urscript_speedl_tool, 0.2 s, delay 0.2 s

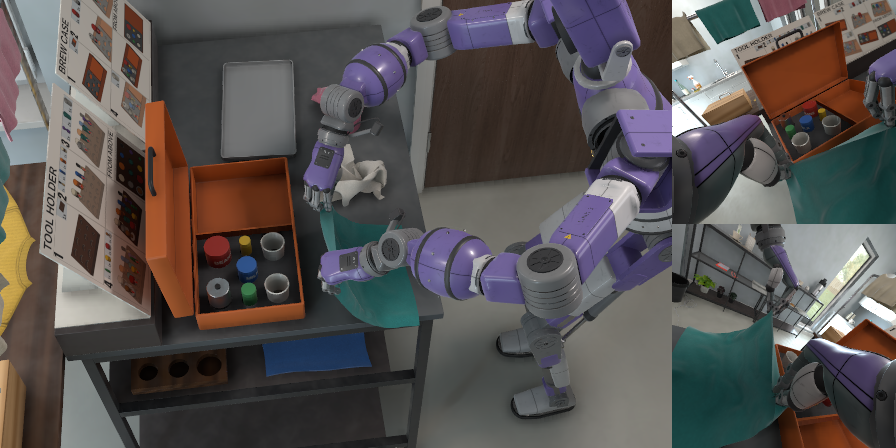R -45 1599 1202, -5 99 -13, -39 -14 -91, 0, tips 13 41 125, 22 49 125, 4 50 126, -12 47 122. L -21 1570 999, -9 98 21, 100 8 3, 0, tips 13 -44 124, 22 -49 125, 9 -52 128, -12 -47 122. Base. Camera 2507, -1 81 58, 100 2 0

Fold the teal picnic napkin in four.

speedl(in_tool([-0.034, 0.019, 0.023, 0.00, 0.00, 0.00]), a=5) # right
rq_move(255) # right
set_thumb([0.000, 0.000, 0.000]) # right
set_index([0.000, 0.000, 0.000]) # right
set_middle([0.000, 0.000, 0.000]) # right
set_ring([0.000, 0.000, 0.000]) # right
speedl(in_tool([-0.007, -0.036, 0.021, 0.00, 0.00, 0.00]), a=5) # left
rq_move(255) # left
set_thumb([0.000, 0.000, 0.000]) # left
set_index([0.000, 0.000, 0.000]) # left
set_middle([0.000, 0.000, 0.000]) # left
set_ring([0.000, 0.000, 0.000]) # left
set_base([0.000, 0.000, 0.00])
